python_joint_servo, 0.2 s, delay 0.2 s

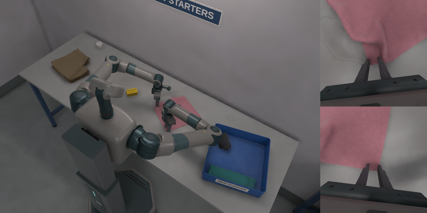R joints 66 33 -89 119 -114 89 -65, 470 -109 20, 0 0 -100, -48 -88 0, 30. L joints 80 23 -102 90 81 -74 10, 617 88 20, 0 0 -100, -86 -51 0, 30. Torso joints 759. Base. Camera -426 -640 1565, 52 35 -78, 58 -81 2
right.servo_j([1.145, 0.570, -1.554, 2.078, -1.990, 1.557, -1.137])
right.gripper.move(0.030)
left.servo_j([1.403, 0.403, -1.788, 1.574, 1.409, -1.290, 0.174])
left.gripper.move(0.030)
torso.move(0.759)
base.move(0.000, 0.000, 0.000)

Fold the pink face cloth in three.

right.servo_j([1.138, 0.569, -1.558, 2.072, -1.998, 1.551, -1.141])
left.servo_j([1.400, 0.402, -1.789, 1.571, 1.408, -1.288, 0.172])
left.gripper.move(0.033)
